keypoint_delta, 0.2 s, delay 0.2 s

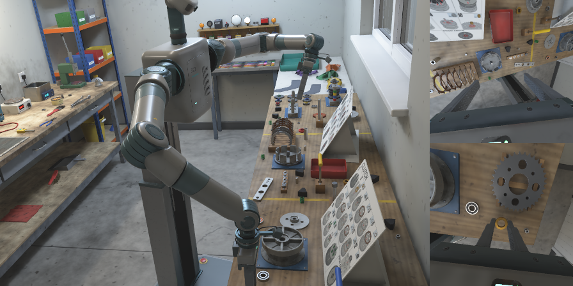R 24 905 970, -1 100 0, -20 0 -98, 35. L 343 618 1881, -32 92 -22, -17 -28 -94, 128. Base. Camera 953, -4 40 92, 100 10 0

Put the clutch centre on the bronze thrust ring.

R500500500498500489502500509 L519528389487515524551501509 B500500500
